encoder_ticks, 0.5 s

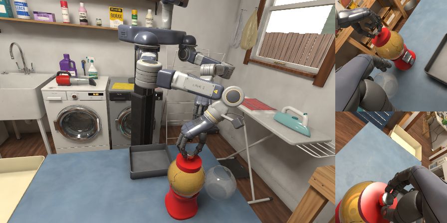R joints 43 88 -93 54 68 -116 142, 528 -441 1090, -1 0 -100, -71 -71 0, 24, tips 15 27 125, 24 68 126, 7 64 126, -10 40 66, -21 39 60. L joints -5 80 -82 82 66 -60 20, 431 -206 1105, 0 0 -100, -38 93 0, 96, tips 15 12 123, 23 -106 124, 6 -106 125, -10 -40 67, -21 -39 59. Torso joints 717. Base. Camera 713 -892 1468, -50 75 -43, 81 58 9
2534,3046,987,2662,2826,731,3667,24,15,27,125,24,68,126,7,64,126,-10,40,66,-21,39,60,1996,2956,1110,2984,2795,1360,2280,96,15,12,123,23,-106,124,6,-106,125,-10,-40,67,-21,-39,59,717,0,0,2048

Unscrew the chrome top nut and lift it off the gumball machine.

2599,3096,916,2826,2819,839,3538,7,15,39,122,23,61,124,6,58,123,-10,40,63,-20,39,56,1995,2960,1112,2984,2798,1357,2280,96,15,12,123,23,-106,124,5,-106,125,-10,-40,66,-21,-39,59,714,0,0,2048
